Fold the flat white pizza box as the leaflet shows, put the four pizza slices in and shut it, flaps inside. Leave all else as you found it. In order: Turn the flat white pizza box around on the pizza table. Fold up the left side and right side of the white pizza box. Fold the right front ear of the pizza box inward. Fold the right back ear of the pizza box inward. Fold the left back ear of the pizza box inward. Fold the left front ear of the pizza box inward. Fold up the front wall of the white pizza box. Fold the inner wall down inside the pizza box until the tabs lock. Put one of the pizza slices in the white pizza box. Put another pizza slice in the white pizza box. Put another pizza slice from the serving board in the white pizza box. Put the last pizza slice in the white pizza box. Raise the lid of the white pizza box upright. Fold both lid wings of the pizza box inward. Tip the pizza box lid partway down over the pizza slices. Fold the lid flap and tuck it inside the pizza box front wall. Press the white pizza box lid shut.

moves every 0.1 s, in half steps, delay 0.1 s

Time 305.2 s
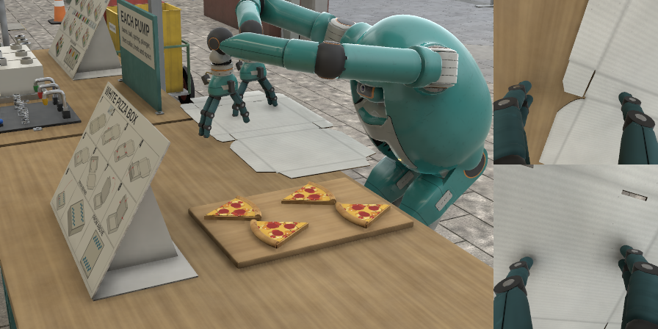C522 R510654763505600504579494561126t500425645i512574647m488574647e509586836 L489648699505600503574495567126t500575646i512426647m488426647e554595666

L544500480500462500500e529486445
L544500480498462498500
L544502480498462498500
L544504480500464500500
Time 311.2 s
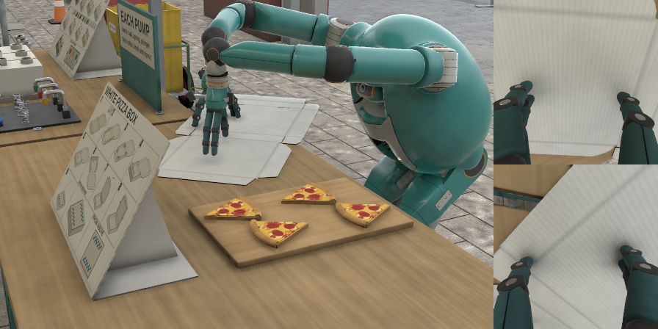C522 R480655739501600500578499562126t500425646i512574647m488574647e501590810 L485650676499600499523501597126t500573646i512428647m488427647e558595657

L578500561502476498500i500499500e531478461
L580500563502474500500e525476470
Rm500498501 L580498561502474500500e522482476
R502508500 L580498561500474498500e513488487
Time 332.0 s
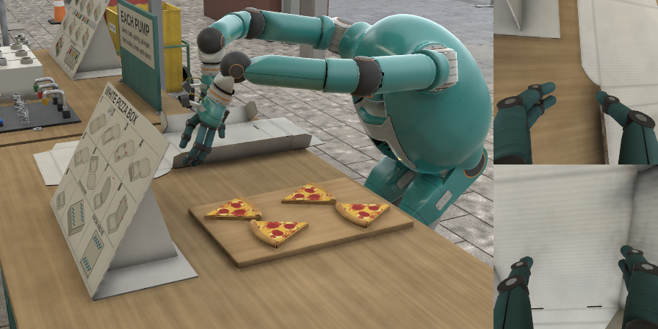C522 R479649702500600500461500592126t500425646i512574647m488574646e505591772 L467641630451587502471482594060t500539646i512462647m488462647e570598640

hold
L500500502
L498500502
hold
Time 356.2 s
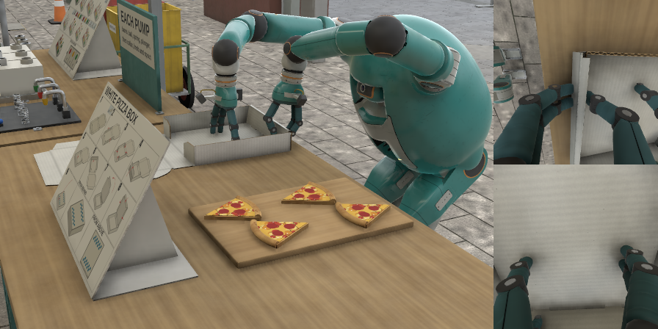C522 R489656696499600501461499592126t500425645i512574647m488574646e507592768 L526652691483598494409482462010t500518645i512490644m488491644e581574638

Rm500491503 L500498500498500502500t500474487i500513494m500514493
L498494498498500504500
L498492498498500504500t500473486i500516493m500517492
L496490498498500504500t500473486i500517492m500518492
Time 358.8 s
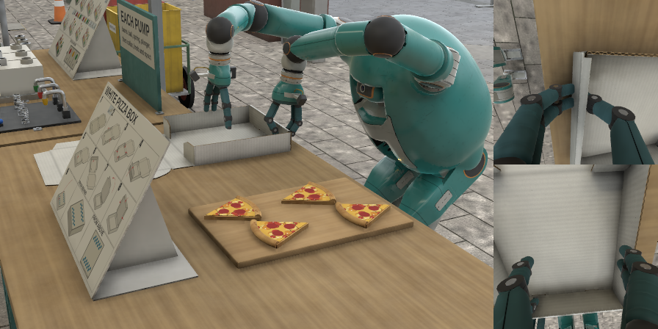C522 R485639707496600509462490592126t500426646i512573647m488574647e506582776 L526652691484598493409483462003t500512644i512492644m488492644e581575638

R524466592521502506500
R526468588521502506500
R537478579516500505500
R550490564512500503500e502478546
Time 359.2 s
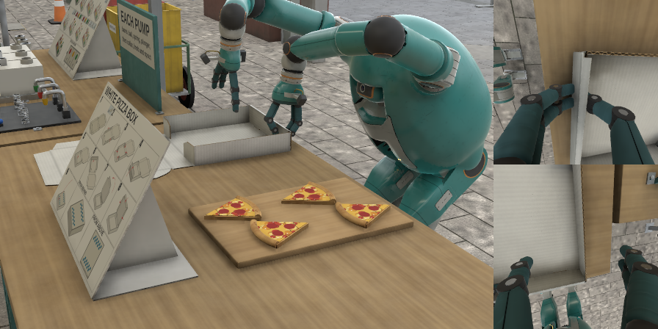C522 R490632727490597523463475590126t500425646i512573647m488574647e505575790 L526652691484599493409483462003t500512644i512492644m488492644e581575638

R560502547e503482536
R563514530e502490526
R546524518
R523528508 L500500498502500498500
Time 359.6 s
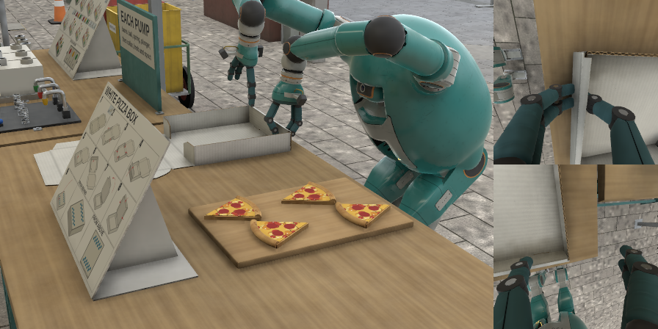C522 R502632736489596527464471589126t500425646i512573647m488574647e506573796 L526652691484598493409483462003t500512644i512492644m488492644e581575638

R508526503 L498502498505500491500
R502522500 L496502498507500483500e490504505
R500526500 L496504498506500479500
R500532500 L496504498508500481500
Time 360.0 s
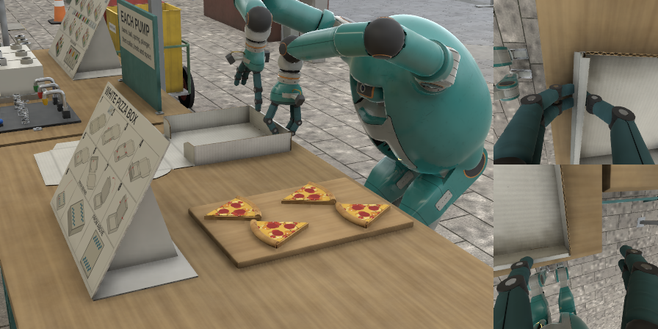C522 R505636737489596525464472589126t500426646i512573647m488574647e505574797 L526652690491600497408490462003t500512644i512492644m488492644e580575638

R500530500t500498499 L498504500505500489500
R500528500 L498504500502500496500
hold
Rt500496499 Lt500475486i500521489m500522488
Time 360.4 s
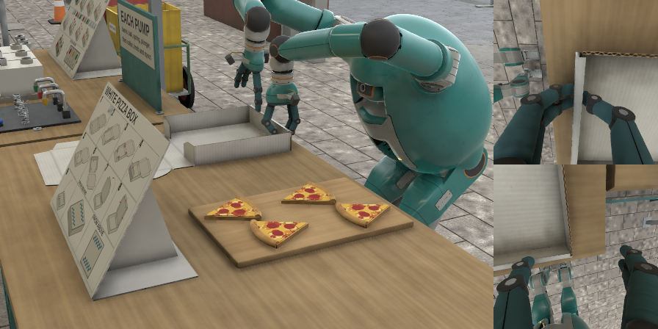C522 R505637737490597522464476590126t500427646i512573647m488574647e505575799 L526652690500600500408500461003t500512644i512492644m488492644e578577639

L500504500t500480490i500516492m500517492
R500528500t500495498 Lt500493497i500506498m500506498
R500532500 Lt500501500i500499500m500499500
R500534500t500494497 L498506500t500502500i500498500m500498500
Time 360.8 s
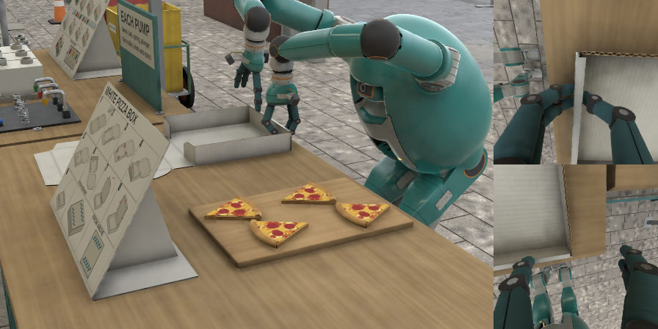C522 R505637737490597521464477590126t500427647i512573647m488574647e505575800 L526652691500600500408500461005t500514644i512492644m488492644e578577639

R500536500 Lt500502500i500497500m500497500
Li500497500m500497500
Rt500494498
Rt500494498 Lt500500499
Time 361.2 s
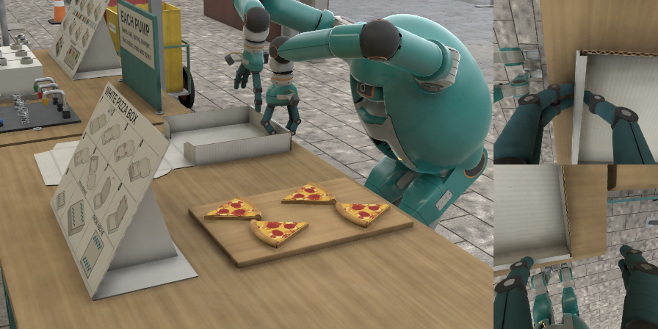C522 R505638737491598520464478591126t500426645i512573647m488574647e504575800 L526653691500600500408500461010t500516644i512489644m488489644e578577639

R502530498
R502516498
R502498498t500494497
R502482498
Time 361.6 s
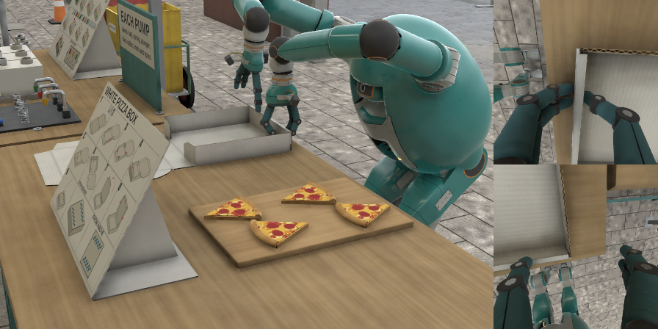C522 R505638737491597522464477590126t500423645i512573647m488574647e504575800 L526653691500600500408500461012t500517644i512488644m488488644e578577639

R502470498t500498499 Lt500500501i500497501m500497501
R502476500t500503502 Lt500502501i500496501m500495501
Rt500505502 Li500495502m500495502
R498500500 Lt500502501
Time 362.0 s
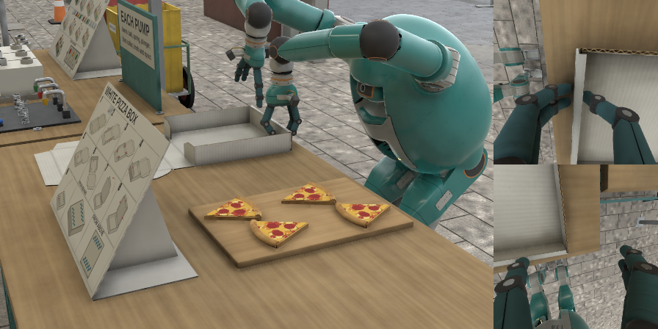C522 R505633737489596526464472589126t500421644i512573647m488574647e505573797 L526653690500600500408500461015t500517644i512485645m488485645e578577639

Lt500502501i500497501m500498501
hold
Lm500499500
R500492500 L500496500t500509500i500491500m500491500
R500478500 L502484500t500517500i500483500m500483500
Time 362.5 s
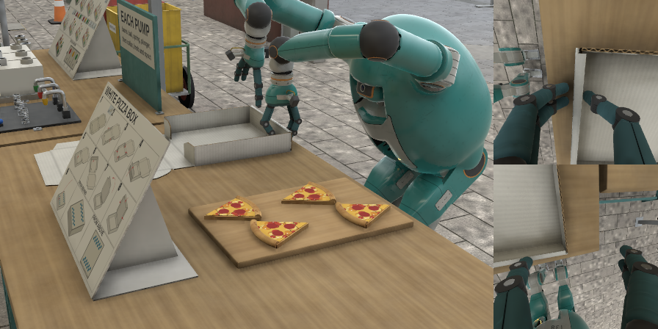C522 R505633737489596527464471589126t500425645i512573647m488574647e506573796 L526653691500600500408500461020t500519645i512482646m488482646e578577639

R500470500 L502468500t500523500i500477500m500476500
R500466500 L500454500t500526500i500474500m500473500
R500466500 L500442498t500527500i500473500m500472500
R500468500 L500434500t500523500i500475500m500475500
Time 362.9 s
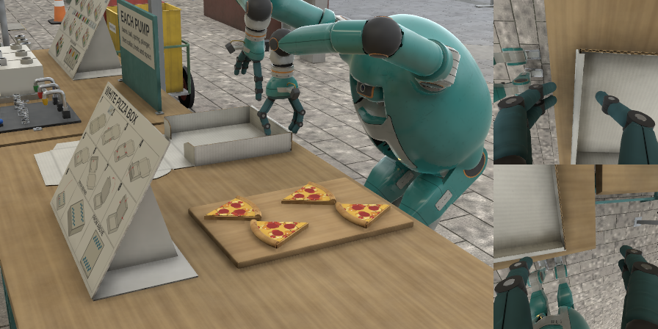C522 R505626737489596527464471589126t500425645i512573647m488574647e507570797 L526644690500600500408500461076t500547646i512455647m488454647e580573639

R500466502 L500430500t500515499m500484499e513468509
R500466500 L500430500t500508499e513466511
R500474500 L500448500
L500476500t500502500
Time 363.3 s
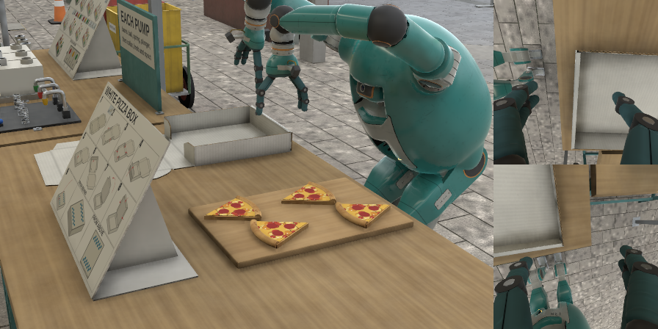C522 R505619737489596527464471589126t500425645i512573647m488574647e508567797 L526629690500600500408500461114t500566645i512435647m488435647e582567641

Lt500501500
hold
L500500500
B502502498
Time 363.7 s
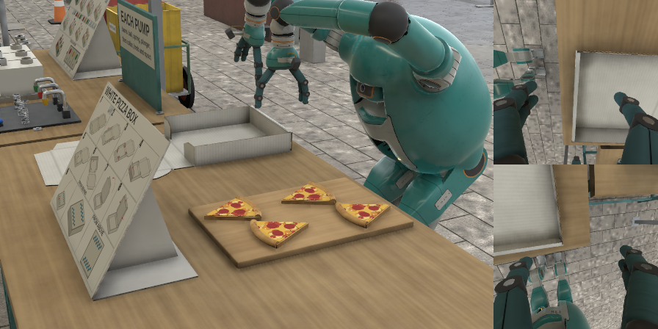C522 R505618737489596527464471589126t500425645i512573647m488574647e508567797 L526628690500600500408500461116t500568645i512434647m488434646e583567641

B510507492
B520515483
B530522476
B537527470
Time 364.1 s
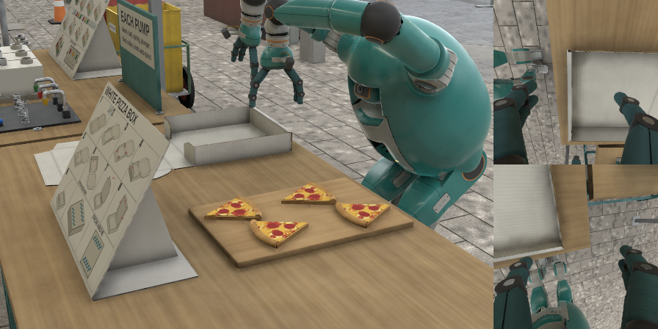C522 R501618736490596527467471590126t500425645i512573647m488574647e507567795 L520627688500600500406500465116t500568645i512434647m488434646e577567638

B540529468
B539529468
B535526471
B529521476
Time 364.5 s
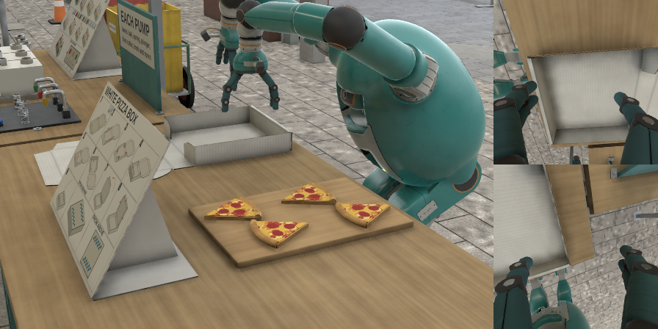C522 R487618728493596528477471593126t500425645i512573647m488574647e499567787 L501628679500600500403500475116t500568645i512434647m488434646e550567622

B519515483
R502498504 B509507492
hold
hold
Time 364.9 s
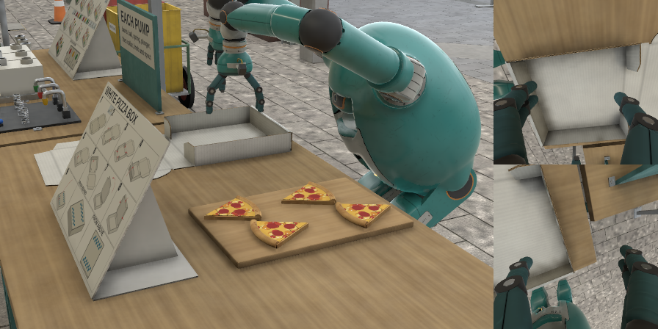C522 R483618727494596529480471593126t500425645i512573647m488574647e496567784 L495628677500600500402500478116t500568645i512434647m488434646e543567619

hold
hold
hold
hold
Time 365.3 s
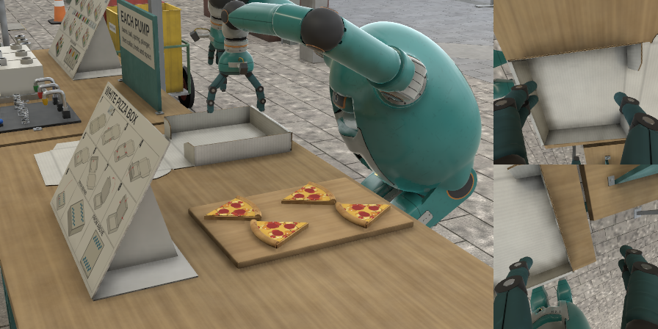C522 R483618727494596528480471593126t500425645i512573647m488574647e497567785 L496628677500600500402500478116t500568645i512434647m488434646e543567619

R500500520 L530504455500498500500
R500500540 L560508408500494500500
R500498544 L571510393500494500500
R500496544 L571510395500494500500e597518421
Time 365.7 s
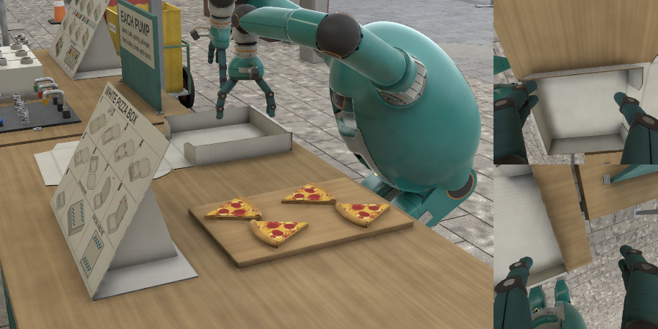C522 R483618734494596528480471594126t500425645i512573647m488574647e497568791 L506629661500600501403500475116t500568645i512434647m488434646e556569605

R498498546 L569512395500494498500e602522430
R498500546 L569510393498494498500e607530438
R498500546 L569510393498494498500e610534448
R498498546 L571510395498494500500
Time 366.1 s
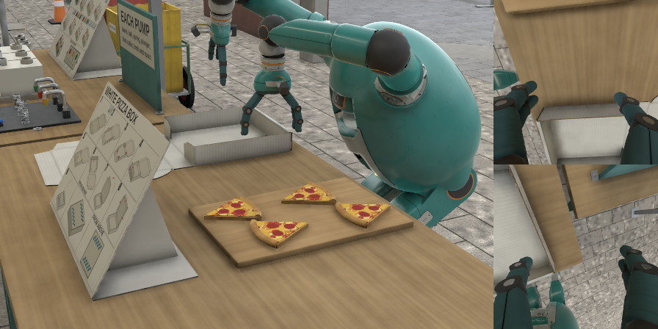C522 R483618744494596528479471594126t500425645i512573647m488574647e500569801 L522631638500600500405500470116t500568645i512434647m488434646e580576591

R498498546 L571510395500494500500
R500498546 L569510393500492498500
R500498546 L569510393498492498500
R498498544 L569510395498494498500
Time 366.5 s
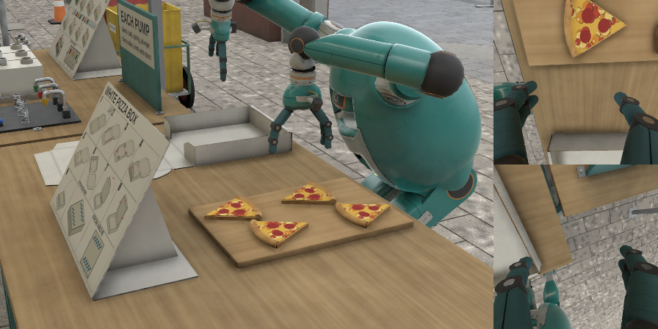C522 R482617754494596528480471594126t500425645i512573647m488574647e503571810 L537634615500600501406500465116t500568645i512434647m488434646e606586586

R498498544 L569510395498494498500e595542507
R498500546e522502538 L569510395498494500500e586542514
R500500546 L569510397500494500500e576528519
R500498546 L569510395500494498500
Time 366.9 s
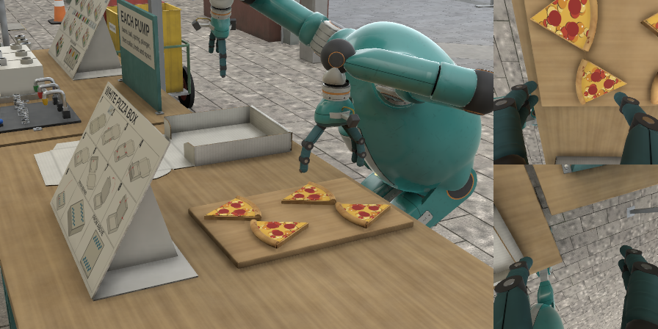C522 R482617764494596528479471594126t500425645i512573647m488574647e507572819 L553636592499600501408500461116t500568645i512434647m488434646e626594589

R498498546 L569510395498494498500e558502525
R498498542 L564508404498494500500
R500500526 L539504440
L512502479
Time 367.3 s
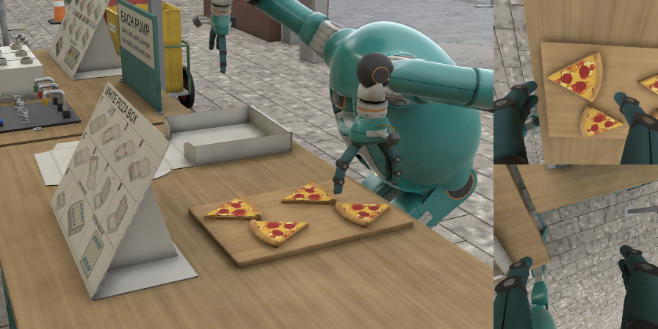C522 R482617773494596528479471594126t500425645i512573647m488574647e511574825 L566638573499600501409500458116t500568645i512434647m488434646e636595594

R498500500
hold
L500500502
hold
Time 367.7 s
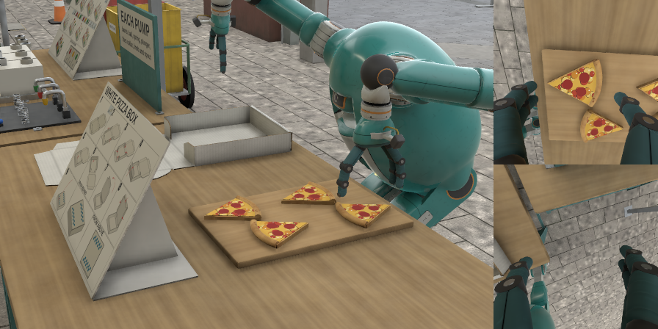C522 R482617773494596528479471594126t500425645i512573647m488574647e511574825 L566638572500600500409500458116t500568645i512434647m488434646e636595594

L496518500
L490550501
L488560503
L494546503
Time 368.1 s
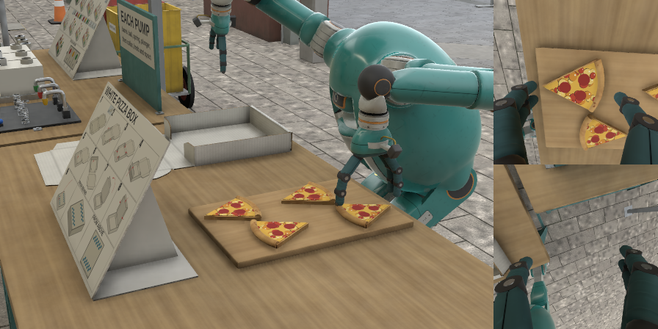C522 R482617773494596528479471594126t500425645i512573647m488574647e511574825 L564645573500600500409500458116t500568645i512434647m488434646e636594594

L498532500
L500528500e502506500
L500522500e498508498
hold
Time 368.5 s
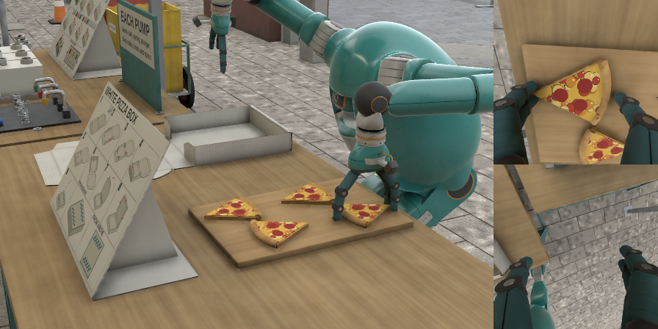C522 R482616773494596528480471594126t500425645i512573647m488574647e511574825 L564652573500600500409500458117t500568645i512433646m488434646e635595593

hold
L502508500498500502500i500501500
hold
hold
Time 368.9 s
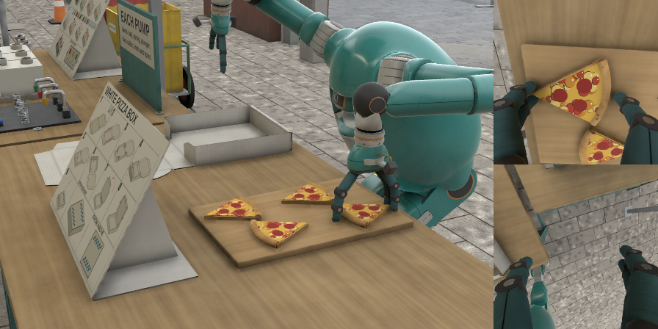C522 R482617773494596528479471594126t500425645i512573647m488574647e511574825 L564652573501600500409501458117t500568645i512433646m488434646e635595593

L502502498t500494500i500506500m500506500
L502498498
L500498498i500506500m500507500
Lt500497500i500506500m500507500
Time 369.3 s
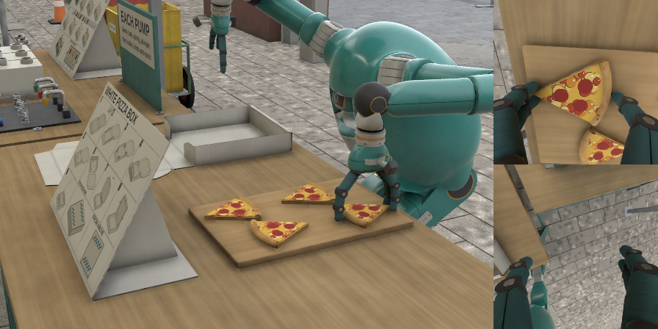C522 R482617773494596528479471594126t500425645i512573647m488574647e511574825 L564651573501600500409500458107t500562645i512438646m488439646e635595594

Li500506501m500507501
Lt500498501i500507501m500507501
Lt500497500i500506500m500507500
Lt500498500m500506500
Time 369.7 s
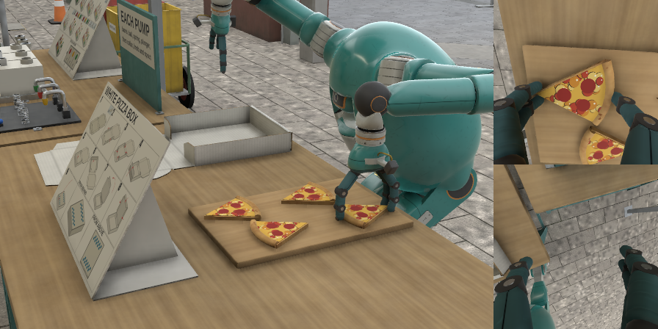C522 R482617773494596528479471594126t500425645i512573647m488574647e511574825 L564651573500600500409500458099t500561646i512444646m488445646e635595594

Lt500501500i500506500m500506500
Li500506500m500507500
Li500507501m500507501
Li500507501m500507501
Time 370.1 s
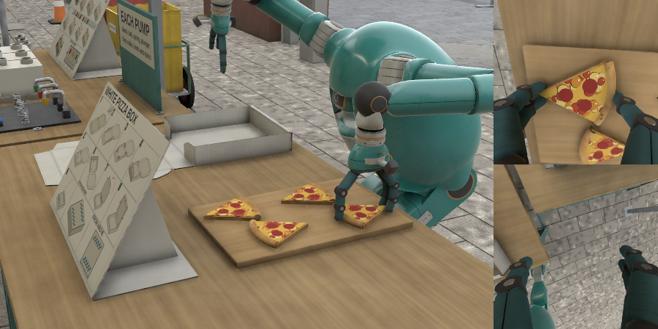C522 R482617773494596528479471594126t500425645i512573647m488574647e511574825 L564651573500600500409500458098t500564645i512448646m488449646e636595594

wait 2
Li500505500
Lm500505500
Li500505500
Li500505500m500501500
Li500505500
Li500505500
Li500506500
hold
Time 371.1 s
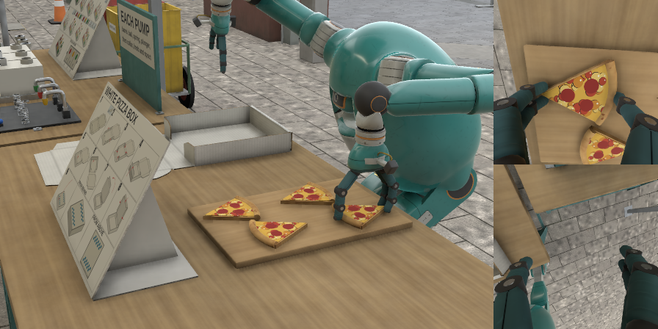C522 R482617773494596528479471594126t500425645i512573647m488574647e511574825 L564651573500600500409500458096t500565645i512452646m488450646e635595594

hold
Lt500490501i500502501m500503501
Lt500486501i500505500m500505500
Lt500484501i500508500m500508500
Lt500485501m500509500
hold
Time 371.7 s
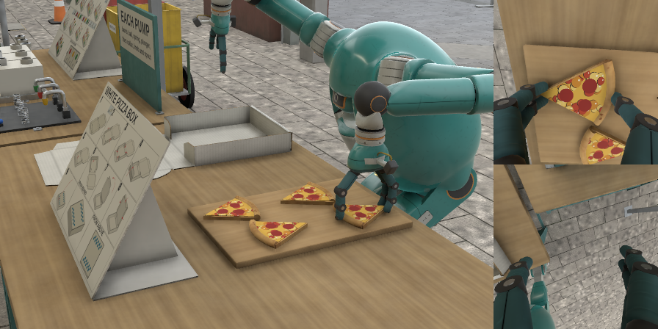C522 R482617773494596528479471594126t500425645i512573647m488574647e511574825 L564651573500600500409500458092t500560645i512451646m488450646e635595593

hold
L500492500
L502480500
L505462508
L508442519
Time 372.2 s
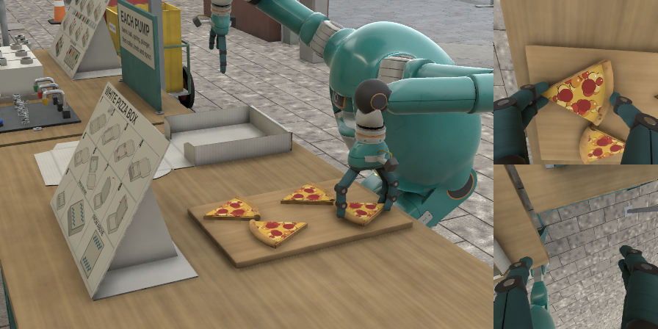C522 R482617773494596528479471594126t500425645i512573647m488574647e511574825 L564648573500600500409500458090t500558645i512452646m488451646e636594594

L509434527500502500500
L505438536500504500500
L487456557500512500500
L467476581502522500500
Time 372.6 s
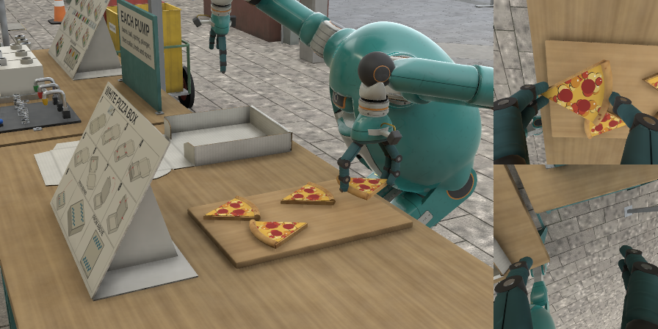C522 R482617773494596528479471594126t500425645i512573647m488574647e511574825 L565635580500600499408499460089t500557645i512452646m488451646e636593594

L456492592502526500500
L455500597500528500500
L453504597500528500500
L453504597502528500500
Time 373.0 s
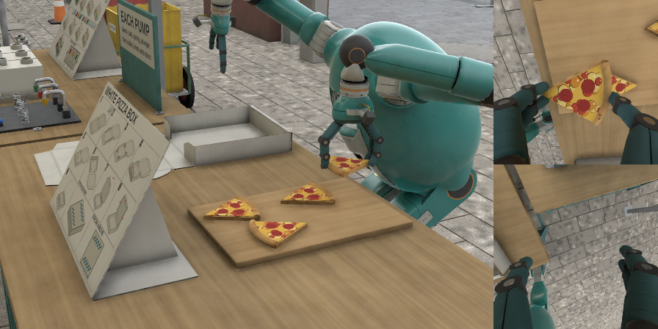C522 R482617773494596528479471594126t500425645i512573647m488574647e511574825 L557633598500600499403500477088t500557645i512452646m488452646e630590592

L453502597502530500500
L453502597502530500500
L452502595502528500500
L452502595500528500500
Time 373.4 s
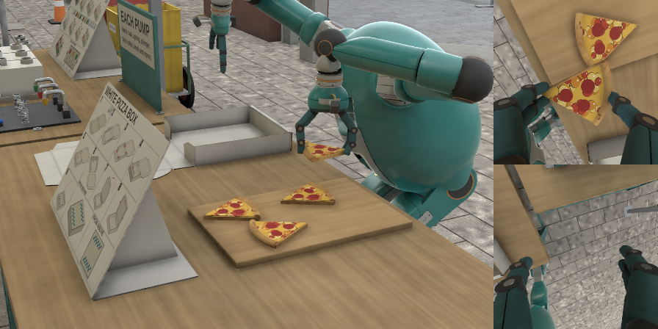C522 R482617773494596528479471594126t500425645i512573647m488574647e511574825 L545634622500600500400500502087t500556645i512453646m488452646e607585587

L452502595500528502500
L452502595502528502500e391476514
L454502595502528500500e390472524
R500500500 L455500597500528500500e387472534
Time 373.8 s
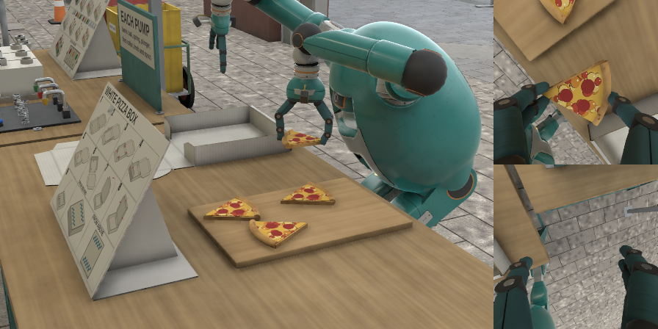C522 R482617773494596528479471593126t500425645i512573647m488574647e511574825 L534634643500600499403500523086t500556645i512453646m488452646e582580589

L453502597502528500500
L452502595502530502500
L452502595502530502500
L455502597500528500500
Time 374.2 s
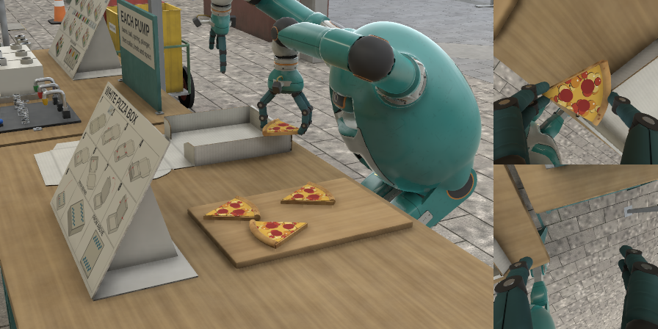C522 R482617773494596528479471594126t500425645i512573647m488574647e511574825 L524635664500600500410500545086t500555645i512453646m488452646e557577600

L455502597500528500500e410492574
L453502597500528502500e419492582
L452502595502528502500e429494583
L456502592502528500500
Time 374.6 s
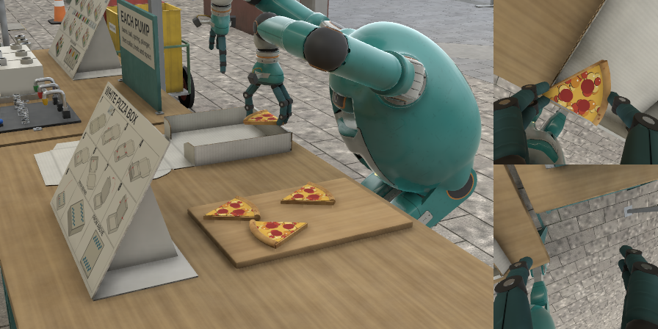C522 R482617773494596528479471594126t500425645i512573647m488574647e511574825 L513635685500600499422501563085t500555646i512453646m488453646e538575618

L472502563500518500500
L490500523500506502500
hold
hold
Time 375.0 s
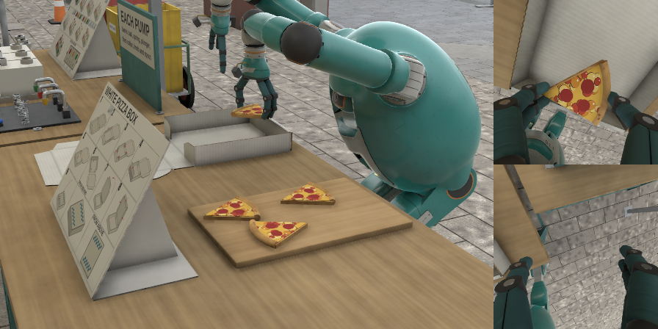C522 R482617773494596528479471594126t500425645i512573647m488574647e511574825 L508636696500600499429501571085t500555646i512453646m488453646e533575626

L500500500
hold
L500510500
L500532498
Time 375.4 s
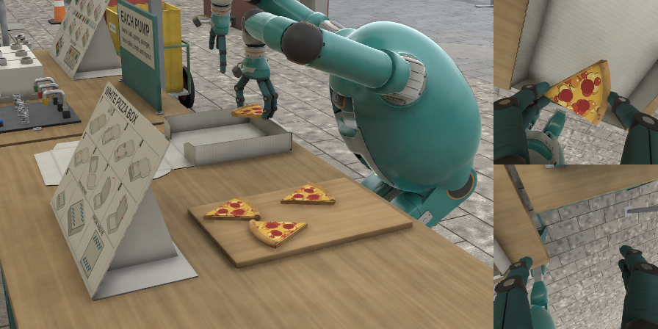C522 R482617773494596528479471594126t500425645i512573647m488574647e511574825 L508636696500600500429500571085t500555646i512453646m488453646e533575626

L500550500
L498558500
L498554500
L500546500
